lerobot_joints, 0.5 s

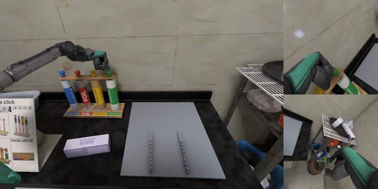R joints 29 97 -2 135 82 -78 54, 392 -302 1132, 0 0 -100, 99 -14 0, 11, tips 14 28 124, 15 65 125, 7 44 74, -10 41 66, -22 39 60. L joints 77 73 -65 73 95 -40 -8, 630 486 1076, 34 -12 -93, -94 4 -35, 0, tips 21 -44 80, 17 -49 125, 6 -44 74, -10 -40 66, -22 -39 60. Torso joints 287. Base. Head 25 30. Camera 115 37 1360, 74 37 -56, 43 -90 -3
{"right_j1.pos": 29.1, "right_j2.pos": 97.3, "right_j3.pos": -1.6, "right_j4.pos": 135.3, "right_j5.pos": 81.6, "right_j6.pos": -78.5, "right_j7.pos": 54.0, "right_grip.pos": 12, "right_thumb_x.pos": 14.4, "right_thumb_y.pos": 28.1, "right_thumb_z.pos": 123.9, "right_index_x.pos": 15.0, "right_index_y.pos": 65.0, "right_index_z.pos": 125.2, "right_middle_x.pos": 6.6, "right_middle_y.pos": 43.7, "right_middle_z.pos": 73.7, "right_ring_x.pos": -9.8, "right_ring_y.pos": 40.6, "right_ring_z.pos": 66.1, "right_little_x.pos": -21.6, "right_little_y.pos": 38.7, "right_little_z.pos": 59.9, "left_j1.pos": 77.4, "left_j2.pos": 72.9, "left_j3.pos": -65.2, "left_j4.pos": 73.1, "left_j5.pos": 95.1, "left_j6.pos": -39.8, "left_j7.pos": -8.0, "left_grip.pos": 0, "left_thumb_x.pos": 21.2, "left_thumb_y.pos": -43.9, "left_thumb_z.pos": 80.4, "left_index_x.pos": 17.2, "left_index_y.pos": -49.0, "left_index_z.pos": 124.9, "left_middle_x.pos": 6.1, "left_middle_y.pos": -43.6, "left_middle_z.pos": 74.2, "left_ring_x.pos": -9.8, "left_ring_y.pos": -40.2, "left_ring_z.pos": 66.4, "left_little_x.pos": -22.4, "left_little_y.pos": -38.7, "left_little_z.pos": 60.1, "t1.pos": 286.7, "forward.pos": 0.0, "left.pos": 0.0, "turn_left.pos": 0.0, "pan.pos": 25.3, "tilt.pos": 30.0}

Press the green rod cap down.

{"right_j1.pos": 20.7, "right_j2.pos": 98.6, "right_j3.pos": 6.2, "right_j4.pos": 134.6, "right_j5.pos": 82.1, "right_j6.pos": -77.5, "right_j7.pos": 54.6, "right_grip.pos": 12, "right_thumb_x.pos": 13.8, "right_thumb_y.pos": 27.7, "right_thumb_z.pos": 123.9, "right_index_x.pos": 14.9, "right_index_y.pos": 64.9, "right_index_z.pos": 125.9, "right_middle_x.pos": 6.6, "right_middle_y.pos": 44.1, "right_middle_z.pos": 73.2, "right_ring_x.pos": -9.9, "right_ring_y.pos": 40.6, "right_ring_z.pos": 65.4, "right_little_x.pos": -21.4, "right_little_y.pos": 38.6, "right_little_z.pos": 59.9, "left_j1.pos": 75.2, "left_j2.pos": 71.7, "left_j3.pos": -65.8, "left_j4.pos": 71.3, "left_j5.pos": 96.2, "left_j6.pos": -38.2, "left_j7.pos": -9.9, "left_grip.pos": 0, "left_thumb_x.pos": 20.9, "left_thumb_y.pos": -44.4, "left_thumb_z.pos": 80.8, "left_index_x.pos": 17.3, "left_index_y.pos": -48.9, "left_index_z.pos": 125.2, "left_middle_x.pos": 5.9, "left_middle_y.pos": -44.0, "left_middle_z.pos": 74.7, "left_ring_x.pos": -9.8, "left_ring_y.pos": -40.2, "left_ring_z.pos": 66.2, "left_little_x.pos": -22.4, "left_little_y.pos": -38.7, "left_little_z.pos": 60.0, "t1.pos": 285.8, "forward.pos": -0.1, "left.pos": 0.1, "turn_left.pos": 0.0, "pan.pos": 25.3, "tilt.pos": 30.0}
